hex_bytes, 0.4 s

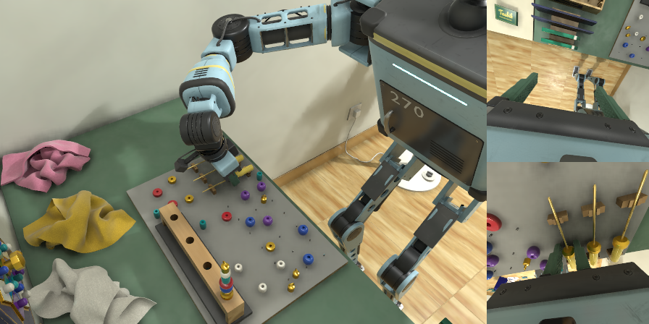R -30 714 643, 29 94 18, -56 1 83, 22. L 390 391 252, 0 100 0, -57 0 82, 110. Base. Camera 743, 0 72 70, 100 0 0

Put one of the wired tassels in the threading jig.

7B27E36C48058E47FCE35800800800800800800000800800800
